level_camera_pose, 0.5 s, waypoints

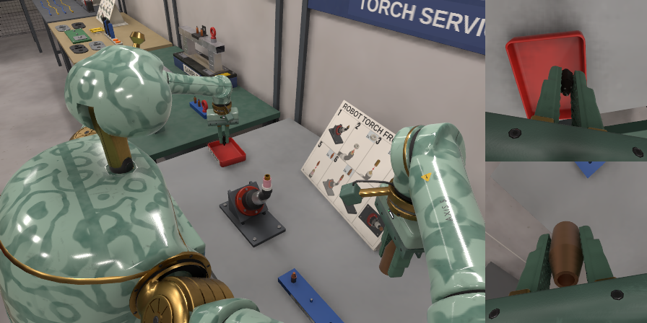R 228 466 366, 0 100 1, -5 -1 100, 29. L -89 696 1115, -1 100 -1, -99 -1 -11, 12. Base. Camera 1626, -2 58 81, 100 3 0
R557617341500600501495499600029 L478674529499600499401499489012 B500500500

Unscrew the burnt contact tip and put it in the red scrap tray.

R557617341500600501495499600019 L477684532500600500401500489000
